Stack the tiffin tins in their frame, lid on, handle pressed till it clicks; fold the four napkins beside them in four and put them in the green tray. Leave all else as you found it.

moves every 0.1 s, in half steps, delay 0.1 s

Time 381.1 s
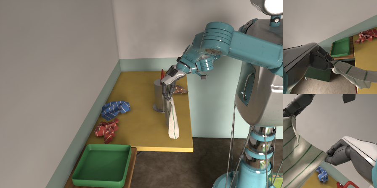C528 R526638545434575497425434501000t514539625i523549625m504547625e604629614 L520634497490599496589511545000t511459624i523455624m504450627e557554448

R505486504506502503500 L502506499494528510500
R504492502504500502500 L502504499496518505500
L500502500
hold
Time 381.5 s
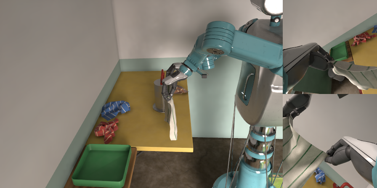C528 R526635546433574500426433500000t514539625i523549625m504547625e603629614 L520635497484599494594517529000t511459624i523455624m504450627e557553446

hold
hold
hold
hold
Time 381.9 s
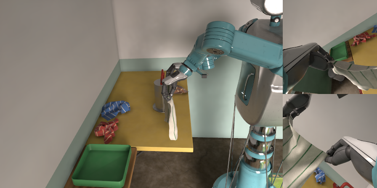C528 R526636546433574500426433500000t514539625i523549625m504547625e604629614 L520635497484599494594517530000t511459624i523455624m504450627e557553446

hold
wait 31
L500502500
R500502500e503490501 Le498500501
Re507484500 L500502500e498494504
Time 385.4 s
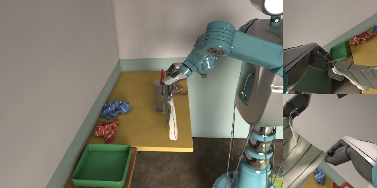C528 R526636546433574500426433500000t514539625i523549625m504547625e604629614 L520635497484599494594517530000t511459624i523455624m504450627e557553446

Re512478497 Le497490506
Re514476496 Le498488508
Re514474496 Le496488509
Re516474495 Le496488509
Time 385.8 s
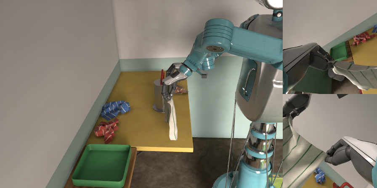C528 R526636546433574500426433500000t514539625i523549625m504547625e606624614 L520635497484599494594517530000t511459624i523455624m504450627e557552447

Re516472495 Le497486511
R500500500e515470494 Le497486511
Re513472495 Le498488508
Re510476494 Le500488507
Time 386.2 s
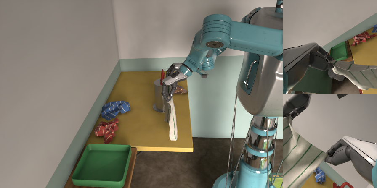C528 R526636546433574500426433500000t514539625i523549625m504547625e609618613 L520635497484599494594517530000t511459624i523455624m504450627e556549449

R500500500e507482496 L500498500e499490505
R500498500e505486497 Le499492503
Re503492498
hold
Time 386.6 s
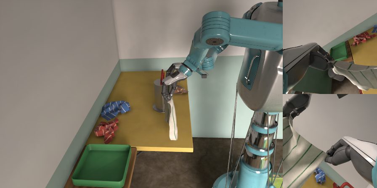C528 R526636546433574500426433500000t514539625i523549625m504547625e611614612 L520635497484599494594517530000t511459624i523455624m504450627e556547450

hold
hold
hold
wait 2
R515496503499500503500 L515498498e498506489
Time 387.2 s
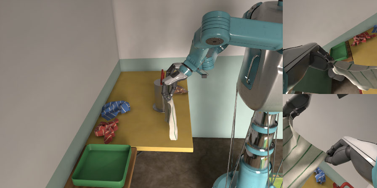C528 R526636546433574500426433500000t514539625i523549625m504547625e611614612 L520635497484599494594517530000t511459624i523455624m504450627e556547451

R534494506500500504500 L531494498e497514479
R551492507500500507500 L547492498500502500500
R561492508501500509500 L557492499
R565494508501500509500 L560492499502500499500
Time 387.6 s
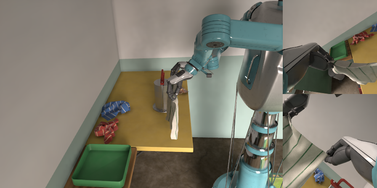C528 R534634547430572499428430500000t514539625i523549625m504547625e615614614 L527634497484599495594517529000t511459624i523455624m504450627e555548448

R563496509501500509500e539504519 L560494499
R561498506501500509500e535502516 L559498498
R560500504501500509500e535504512 L556500497499500498500e498514504
R558500503500500507500 L555500498501500497500e495526496
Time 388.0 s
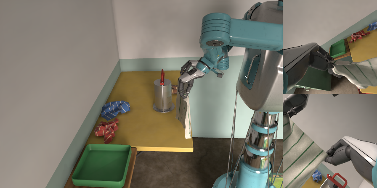C528 R548633549426567500433426499000t514539625i523549625m504547625e624615618 L540633496484599495594516529000t511459624i523455624m504450627e556547449

R554502501500500507500 L552502497e496526500
R553502499500500507500 L552502497e496516509
R553502499 L550502498499500498500e497512515
R544504500499500503500 L541502499e497506515
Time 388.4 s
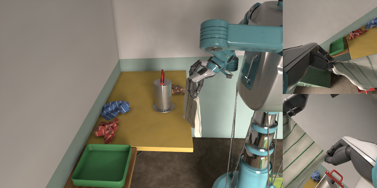C528 R560633549422563499437422500000t514539625i523549625m504547625e631616620 L551633496485599496594515529000t511459624i523455624m504450627e555552449

R531504501499500503500 L530502499499500498500
R514502501 L516502500
R504502500
hold
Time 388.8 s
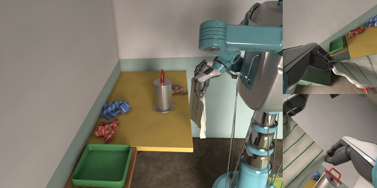C528 R565634549421562499438421500000t514539625i523549625m504547625e635616621 L557633496486599496595515529000t511459624i523455624m504450627e555553453

hold
hold
hold
hold
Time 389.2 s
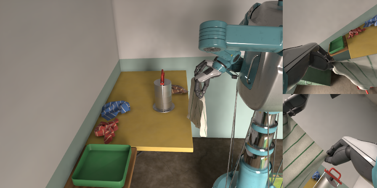C528 R565634549421562499438421500000t514539625i523549625m504547625e635617621 L557633496486599496595514529000t511459624i523455624m504450627e555553453

hold
hold
hold
hold
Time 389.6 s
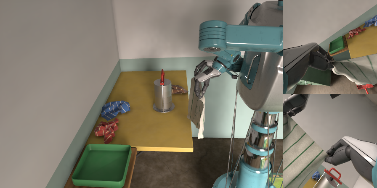C528 R565634549421562499438421500000t514539625i523549625m504547625e635617621 L557633496486599496595514529000t511459624i523455624m504450627e555553453

hold
hold
hold
hold
